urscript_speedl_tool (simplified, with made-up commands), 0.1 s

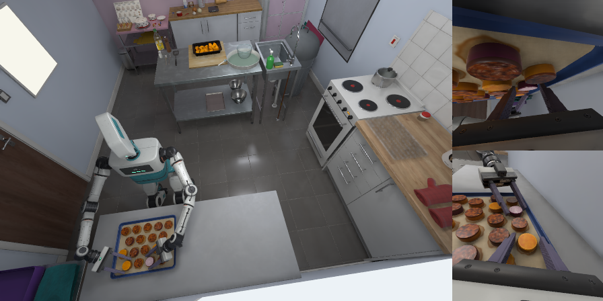R -691 1314 41, 81 54 -22, -25 0 -97, 64. L -549 1314 62, -75 52 -41, 48 0 -88, 64. Base. Camera 2138, -4 83 55, 100 5 0

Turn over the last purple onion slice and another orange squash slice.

right: speedl(in_tool([0.000, 0.000, 0.000, 0.00, 0.00, 0.00]), a=5)
right: rq_move(159)
left: speedl(in_tool([0.000, 0.000, 0.000, 0.00, 0.00, 0.00]), a=5)
left: rq_move(159)
set_base([0.000, 0.000, 0.00])
